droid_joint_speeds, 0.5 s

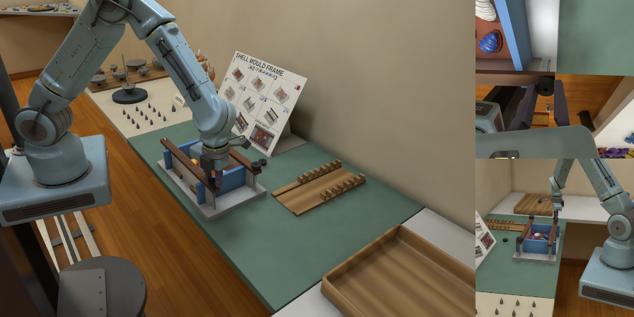R joints 22 36 -19 108 7 45 87, 462 -280 125, 1 1 -100, 49 -87 -1, 27. Torso joints 510. Base. Camera 265 -961 657, 29 78 -55, 94 -35 0

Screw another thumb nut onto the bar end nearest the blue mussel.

[-0.40, 0.10, -0.59, 0.08, 0.50, 0.14, 1.57, 1.00, -0.002, 0.000, 0.000, 0.000]
